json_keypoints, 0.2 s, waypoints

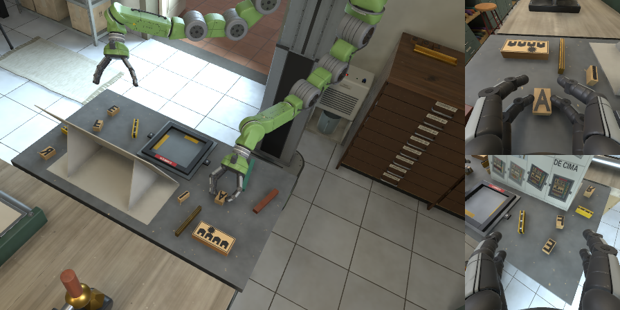R 632 -536 138, 59 37 -72, 54 -84 0, 126, tips 18 -74 147, 18 74 147, -18 74 147, -18 -74 147. L 805 44 37, 82 4 -57, 5 -100 0, 45, tips 18 31 147, 18 -30 147, -18 -21 146, -18 21 146. Base. Camera 1453 279 1007, -64 -22 -74, -46 88 14
{"right": {"points": [561.6, -581.0, 224.0, 592.9, -474.7, 137.7, 671.1, -598.1, 137.7], "thumb": [18.4, -73.9, 146.7], "index": [18.4, 73.7, 146.7], "middle": [-18.4, 73.7, 146.7], "ring": [-18.4, -73.7, 146.7]}, "left": {"points": [705.9, 39.4, 104.9, 806.3, 11.7, 37.1, 803.2, 76.7, 37.0], "thumb": [18.4, 30.8, 146.8], "index": [18.4, -30.2, 146.5], "middle": [-18.4, -20.8, 145.7], "ring": [-18.4, 20.7, 145.7]}, "base": [0.0, 0.0, 0.000]}

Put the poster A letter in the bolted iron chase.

{"right": {"points": [561.6, -581.0, 223.8, 592.9, -474.6, 137.6, 671.1, -598.1, 137.5], "thumb": [18.4, -73.8, 146.7], "index": [18.4, 73.6, 146.7], "middle": [-18.4, 73.6, 146.7], "ring": [-18.4, -73.6, 146.7]}, "left": {"points": [706.8, 39.7, 114.4, 807.2, 12.0, 46.5, 804.0, 77.0, 46.5], "thumb": [18.4, 30.5, 146.2], "index": [18.4, -30.6, 145.8], "middle": [-18.4, -1.2, 138.0], "ring": [-18.4, 1.1, 138.0]}}
